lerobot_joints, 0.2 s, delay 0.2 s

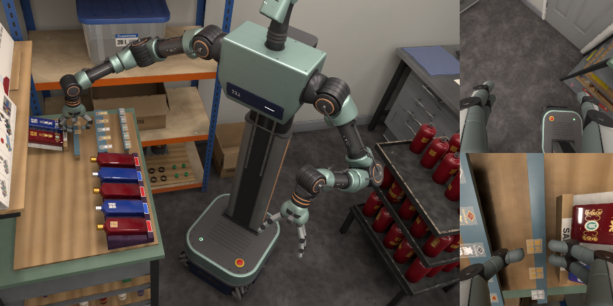R joints -4 61 59 66 -71 14, 344 -688 58, 2 -2 -100, 74 -67 3, 33, tips 0 -26 129, 12 24 130, -12 25 130. L joints -10 41 137 32 -92 119, 421 309 212, 43 0 -90, 0 -100 0, 126, tips 0 75 145, 12 -74 147, -12 -74 147. Torso joints 785. Base. Camera 1209 422 1331, -65 -29 -71, -52 85 13
{"right_j1.pos": -4.2, "right_j2.pos": 61.5, "right_j3.pos": 59.5, "right_j4.pos": 66.3, "right_j5.pos": -70.6, "right_j6.pos": 14.5, "right_grip.pos": 26, "right_thumb_x.pos": 0.0, "right_thumb_y.pos": -25.5, "right_thumb_z.pos": 129.3, "right_index_x.pos": 11.5, "right_index_y.pos": 24.5, "right_index_z.pos": 130.4, "right_middle_x.pos": -11.5, "right_middle_y.pos": 24.6, "right_middle_z.pos": 130.5, "left_j1.pos": -10.4, "left_j2.pos": 40.8, "left_j3.pos": 136.8, "left_j4.pos": 31.9, "left_j5.pos": -92.4, "left_j6.pos": 118.7, "left_grip.pos": 100, "left_thumb_x.pos": 0.0, "left_thumb_y.pos": 75.1, "left_thumb_z.pos": 145.4, "left_index_x.pos": 11.5, "left_index_y.pos": -74.1, "left_index_z.pos": 146.5, "left_middle_x.pos": -11.5, "left_middle_y.pos": -74.1, "left_middle_z.pos": 146.5, "t1.pos": 785.4, "forward.pos": 0.0, "left.pos": 0.0, "turn_left.pos": 0.0}

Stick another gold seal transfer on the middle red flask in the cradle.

{"right_j1.pos": -1.1, "right_j2.pos": 59.0, "right_j3.pos": 56.2, "right_j4.pos": 63.6, "right_j5.pos": -71.2, "right_j6.pos": 11.8, "right_grip.pos": 26, "right_thumb_x.pos": 0.0, "right_thumb_y.pos": -25.3, "right_thumb_z.pos": 129.3, "right_index_x.pos": 11.5, "right_index_y.pos": 24.8, "right_index_z.pos": 130.3, "right_middle_x.pos": -11.5, "right_middle_y.pos": 24.7, "right_middle_z.pos": 130.3, "left_j1.pos": -10.4, "left_j2.pos": 40.9, "left_j3.pos": 136.8, "left_j4.pos": 32.0, "left_j5.pos": -92.4, "left_j6.pos": 118.7, "left_grip.pos": 100, "left_thumb_x.pos": 0.0, "left_thumb_y.pos": 75.2, "left_thumb_z.pos": 145.4, "left_index_x.pos": 11.5, "left_index_y.pos": -74.1, "left_index_z.pos": 146.5, "left_middle_x.pos": -11.5, "left_middle_y.pos": -74.1, "left_middle_z.pos": 146.5, "t1.pos": 785.4, "forward.pos": 0.0, "left.pos": -0.1, "turn_left.pos": 0.0}
